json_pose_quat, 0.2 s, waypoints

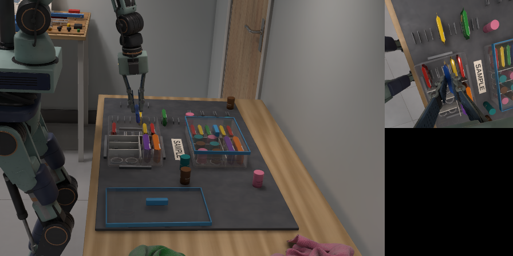R 367 -71 131, 12 0 -99, 99 2 12, 13. Base. Camera 298 -1783 822, 14 90 -41, 99 -12 8
{"arm": {"position": [0.367, -0.071, 0.131], "rotation": [0.043, 0.699, 0.713, 0.039], "gripper": 0.013}, "base": [0.000, 0.000, 0.000]}

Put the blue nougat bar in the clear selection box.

{"arm": {"position": [0.367, -0.070, 0.125], "rotation": [0.043, 0.699, 0.713, 0.038], "gripper": 0.011}}
